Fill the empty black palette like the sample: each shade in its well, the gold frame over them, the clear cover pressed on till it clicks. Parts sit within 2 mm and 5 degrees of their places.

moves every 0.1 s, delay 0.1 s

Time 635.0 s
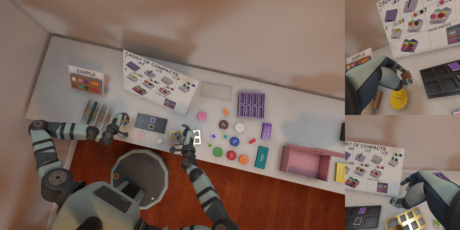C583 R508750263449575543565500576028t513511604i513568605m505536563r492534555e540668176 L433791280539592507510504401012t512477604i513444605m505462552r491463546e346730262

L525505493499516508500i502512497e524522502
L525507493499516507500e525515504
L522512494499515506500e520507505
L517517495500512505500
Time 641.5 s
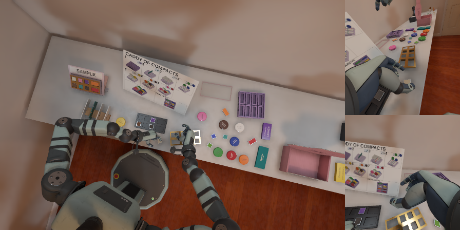C583 R508750263449575543564500576028t513511604i513568605m505536563r492534555e540668176 L473790246532582452417500445028t512489604i512433605m505464562r491466555e368741266

B509476507
B511470509
B514465511
B516459512
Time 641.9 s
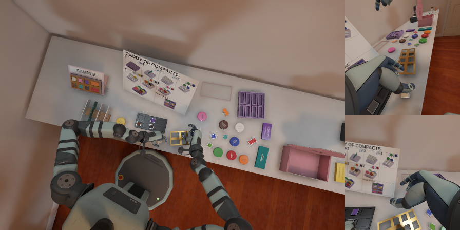C583 R518750263448575541563500578028t513511604i513568605m505536563r492534555e550668177 L483791245533582453418500443028t512489604i512433605m505464562r491466555e376741263

B518453514
B519449516
B521444517
B523441518
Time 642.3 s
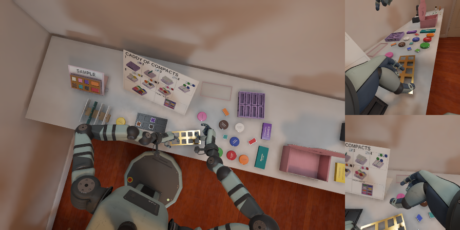C583 R535750263447575539559500581028t513511604i513568605m505536563r492534555e570668179 L501791244535582454420500439028t512489604i512433605m505464562r491466555e393741258

B524438519
B525435519
B526433520
B527433521
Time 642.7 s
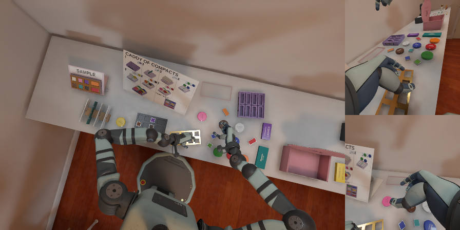C583 R558750265444575536554500584028t513511604i513568605m505536563r492534555e597668183 L526791244537582456424500435028t512489604i512433605m505464562r491466555e416741252

B527432521
B526432520
B526433520
B526435520
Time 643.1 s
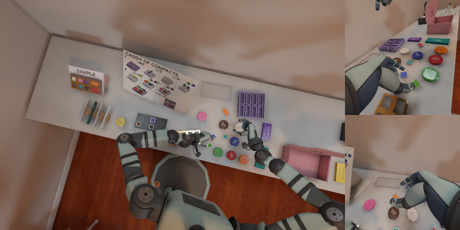C583 R586750269442575532548500587028t513511604i513568605m505536563r492534555e634668191 L555791246540582459429500430028t512489604i512433605m505464562r491466555e448741246

B525437519
B523440518
B522444517
B520448516
